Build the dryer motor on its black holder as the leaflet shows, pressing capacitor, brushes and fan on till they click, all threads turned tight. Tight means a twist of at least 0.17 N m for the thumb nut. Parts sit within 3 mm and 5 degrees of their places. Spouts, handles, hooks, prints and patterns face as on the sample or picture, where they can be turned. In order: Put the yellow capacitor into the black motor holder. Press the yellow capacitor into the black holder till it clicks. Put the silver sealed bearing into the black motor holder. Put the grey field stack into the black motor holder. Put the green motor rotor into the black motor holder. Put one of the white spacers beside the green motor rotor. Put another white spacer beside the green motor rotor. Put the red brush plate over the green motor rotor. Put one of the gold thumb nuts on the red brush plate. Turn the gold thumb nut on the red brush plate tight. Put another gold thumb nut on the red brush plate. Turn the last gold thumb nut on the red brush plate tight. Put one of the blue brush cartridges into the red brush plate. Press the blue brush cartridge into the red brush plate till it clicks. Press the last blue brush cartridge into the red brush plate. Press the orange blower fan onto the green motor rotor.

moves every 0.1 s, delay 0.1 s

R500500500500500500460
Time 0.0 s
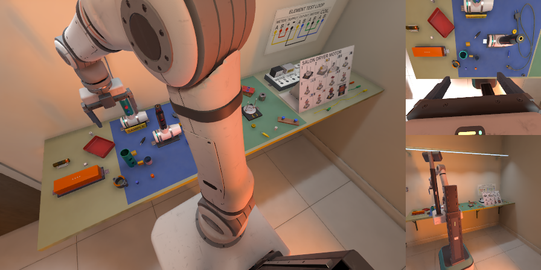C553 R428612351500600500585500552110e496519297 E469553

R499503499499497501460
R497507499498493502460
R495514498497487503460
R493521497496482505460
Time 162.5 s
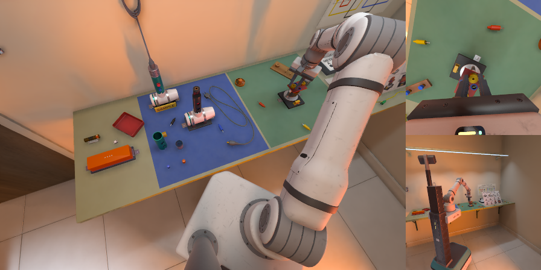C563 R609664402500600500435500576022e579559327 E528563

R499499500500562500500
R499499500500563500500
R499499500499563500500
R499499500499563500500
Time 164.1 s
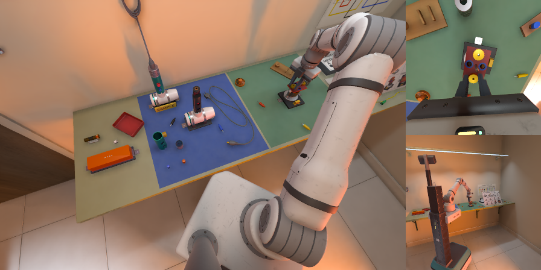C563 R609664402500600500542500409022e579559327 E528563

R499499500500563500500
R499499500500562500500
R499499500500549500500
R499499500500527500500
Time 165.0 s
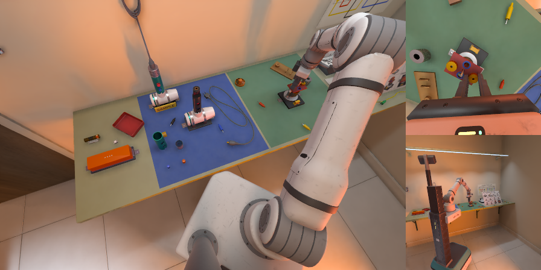C563 R609664402500600501447500415022e579559327 E528563

hold
hold
hold
hold
R500496500500487500500
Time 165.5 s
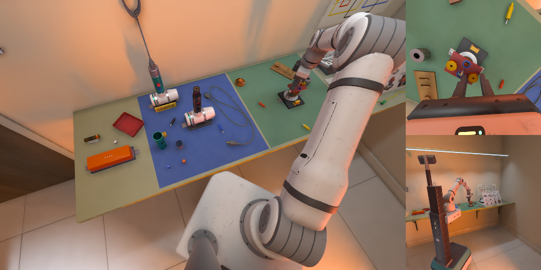C563 R609664402500600500448500415030e579559327 E528563

R501488499500463500500
R501483500500444500500
R500482500501436500500
R500486500500435501500
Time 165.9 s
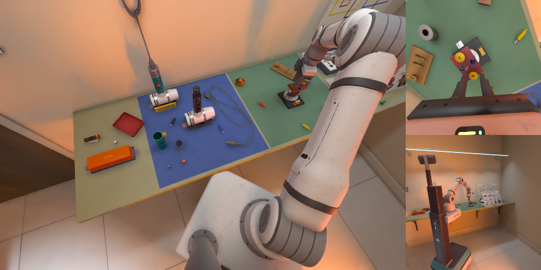C563 R609659402500600501509501400030e579556325 E528563

R500490499500435500500
R500494500500436500500
R499498500500438500500
R500499500500440500500
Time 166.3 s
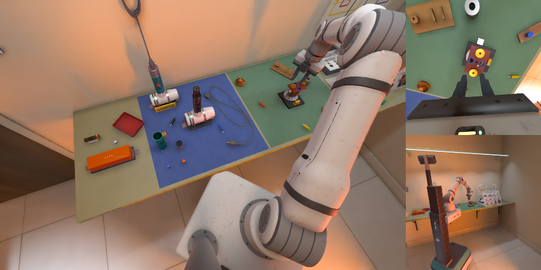C563 R609656402499600500582501443030e579555324 E528563

R500500499500442500500
R500499499500442500500
R500500500500441500500
R500500500500441500500
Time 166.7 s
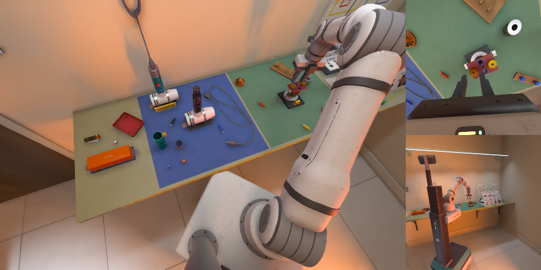C563 R609656402500600500598500520030e579555325 E528563

R500500500500441500500
R500499499500441500500
R500500500501441500500
R500503500501440500500
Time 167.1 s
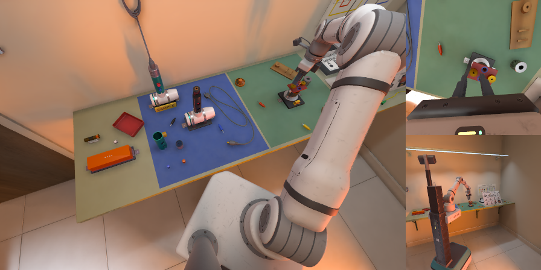C563 R609656401500600500553500585030e579555324 E528563

R500508500500438500500
R500512500500436500500
R500513500500435500500
R500513499501435500500
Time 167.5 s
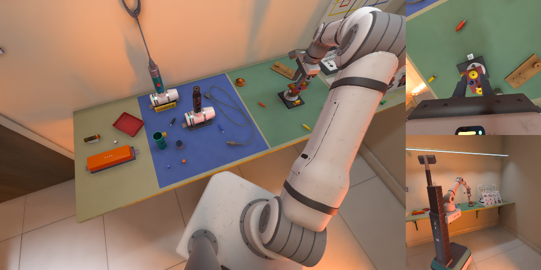C563 R609660402500600500469500595030e579557326 E528563

R500513499501435500500
R500511500500449500500
R500506500500472500500
hold
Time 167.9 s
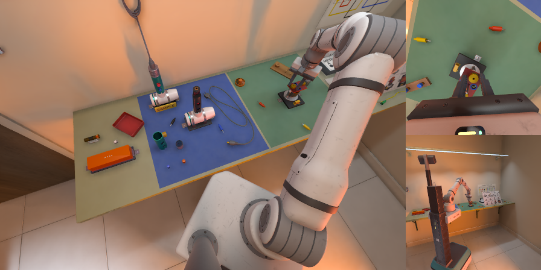C563 R609664401500600500416500554030e579559327 E528563

R500499500
hold
hold
hold
